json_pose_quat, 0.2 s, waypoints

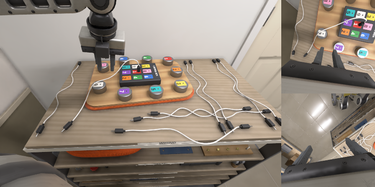R 343 -381 292, 0 0 -100, 0 100 0, 110. L 398 302 193, 14 25 -96, 52 -84 -14, 29. Base. Head 26 43. Camera 114 36 422, 65 32 -69, 44 -90 0
{"right": {"position": [0.343, -0.381, 0.292], "rotation": [0.000, 0.000, -1.000, -0.001], "gripper": 0.110}, "left": {"position": [0.398, 0.302, 0.193], "rotation": [0.103, -0.954, -0.262, -0.103], "gripper": 0.029}, "base": [0.000, 0.000, 0.000], "head": [0.454, 0.759]}

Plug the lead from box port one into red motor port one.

{"right": {"rotation": [0.000, 0.000, -1.000, 0.000]}, "left": {"position": [0.345, 0.328, 0.191], "rotation": [0.082, -0.970, -0.227, -0.017]}}
